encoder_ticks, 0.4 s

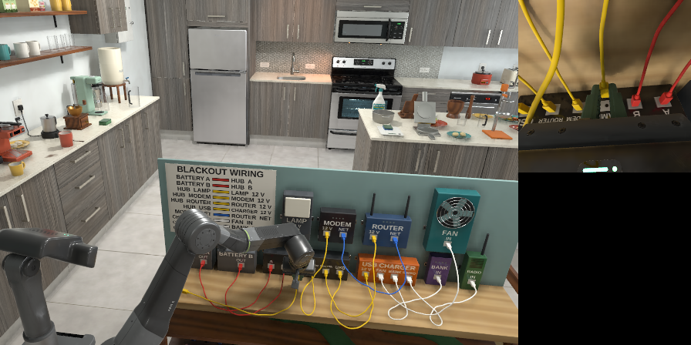R joints 47 43 60 26 58 -58, 528 -476 50, 50 0 -87, -1 100 0, 12. Torso joints 313. Base. Camera -662 -472 983, 91 11 -40, 13 -99 2
2588,2538,2729,2339,2713,1389,12,313,0,0,2048

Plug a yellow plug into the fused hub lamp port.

2577,2549,2710,2331,2718,1406,0,313,0,0,2048
